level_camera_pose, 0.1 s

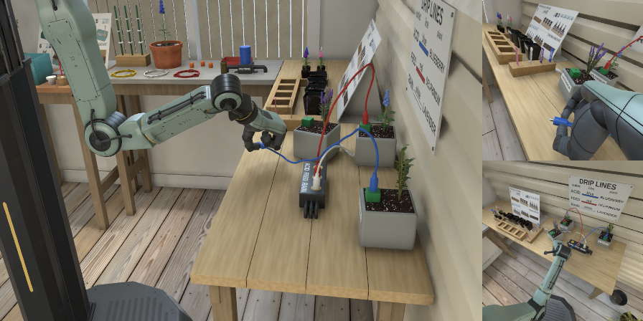R 35 529 1180, -11 94 31, 93 -1 36, 3, tips 22 40 129, 24 69 131, 8 54 75, -14 52 68. Base. Camera 1385, -2 43 90, 100 5 0
R509632545489594531593499536003t500500500i500500500m500500500r500500500 B500500500

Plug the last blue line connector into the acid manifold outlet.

R509623544500599513592495538000t502509496i501491496m500500501
